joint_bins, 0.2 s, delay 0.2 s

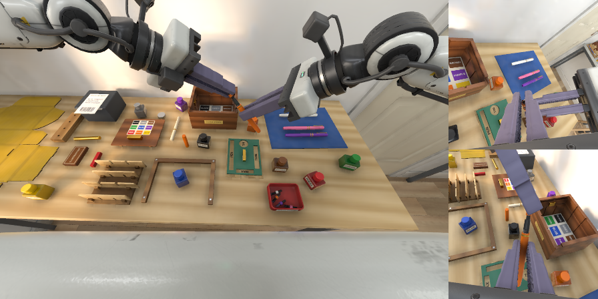R joints 86 57 -77 125 -88 54 4, 441 -58 182, 30 64 -70, 91 -42 0, 12. L joints 118 46 -110 117 -69 29 53, 467 -8 231, 29 -75 -60, -31 -66 68, 8. Torso joints 296. Base. Head 0 56. Camera 141 0 453, 56 0 -83, 0 -100 0

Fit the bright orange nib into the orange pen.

128 128 128 128 128 128 128 0 129 126 124 131 122 123 135 0 128 128 128 128 128 128
